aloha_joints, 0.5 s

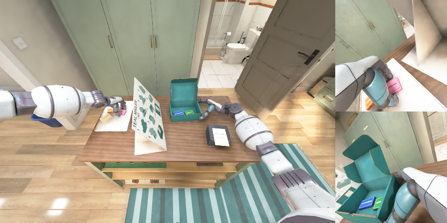R joints 32 35 -24 72 101 -49 -1, 740 -228 886, -7 86 -50, 100 8 -1, 119, tips 21 -21 146, 30 143 146, 6 141 148. L joints 91 55 -117 89 50 -27 53, 738 355 875, 3 0 -100, -98 18 -3, 58, tips 21 -19 153, 30 -97 154, 6 -97 155. Torso joints 567. Base. Head 0 47. Camera 108 0 1547, 68 0 -73, 0 -100 0
[1.593, 0.965, -2.050, 1.557, 0.879, -0.465, 0.930, 0.48, 0.021, -0.019, 0.153, 0.030, -0.097, 0.154, 0.006, -0.097, 0.155, 0.560, 0.615, -0.410, 1.264, 1.765, -0.850, -0.011, 1.00, 0.021, -0.021, 0.146, 0.030, 0.143, 0.146, 0.006, 0.141, 0.148, 0.567, 0.000, 0.000, 0.000, 0.001, 0.821]

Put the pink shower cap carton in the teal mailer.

[1.587, 0.966, -2.045, 1.556, 0.864, -0.462, 0.941, 0.22, 0.021, -0.028, 0.153, 0.030, -0.085, 0.155, 0.006, -0.085, 0.155, 0.563, 0.615, -0.412, 1.264, 1.763, -0.851, -0.009, 1.00, 0.021, -0.013, 0.149, 0.030, 0.138, 0.148, 0.005, 0.137, 0.149, 0.567, 0.000, 0.000, 0.000, 0.000, 0.821]
